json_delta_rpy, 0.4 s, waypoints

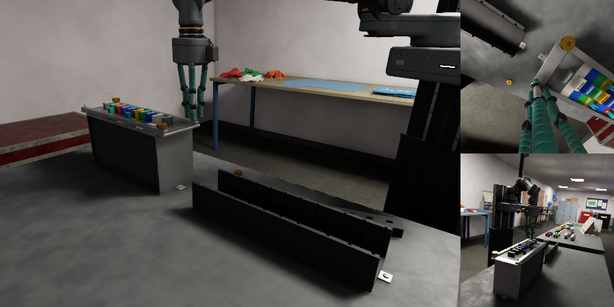R 694 -200 213, 0 0 -100, 97 23 0, 23. Base. Camera 893 591 408, -34 -87 -36, -93 36 2

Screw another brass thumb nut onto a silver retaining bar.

{"arm": {"position": {"x": 0.0, "y": -0.1, "z": -3.0}, "rotation": {"roll": 0.0, "pitch": -0.1, "yaw": -49.4}, "grip": 0.00}}
